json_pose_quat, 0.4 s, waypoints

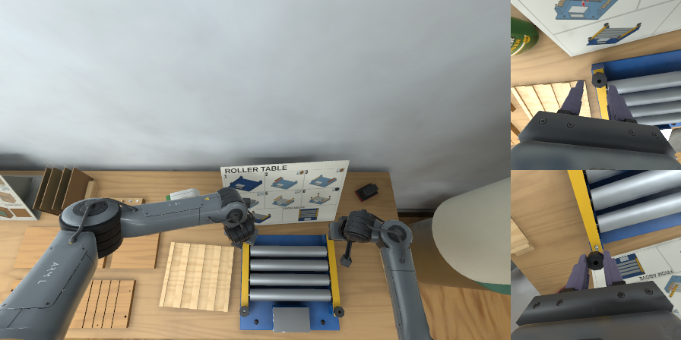R 317 -277 133, 0 0 -100, 8 100 0, 29. L 316 42 129, 0 0 -100, -35 -94 0, 44. Base. Head 0 69. Camera 216 0 1010, 36 0 -93, 0 -100 0
{"right": {"position": [0.317, -0.277, 0.133], "rotation": [0.000, -0.039, -0.999, 0.000], "gripper": 0.029}, "left": {"position": [0.316, 0.042, 0.129], "rotation": [0.000, -0.984, 0.177, 0.001], "gripper": 0.044}, "base": [0.000, 0.000, 0.000], "head": [0.001, 1.198]}

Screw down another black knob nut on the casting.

{"right": {"position": [0.317, -0.276, 0.133], "rotation": [0.000, -0.040, -0.999, -0.001], "gripper": 0.018}, "left": {"position": [0.317, 0.034, 0.129], "rotation": [0.001, -0.987, 0.162, 0.000]}}
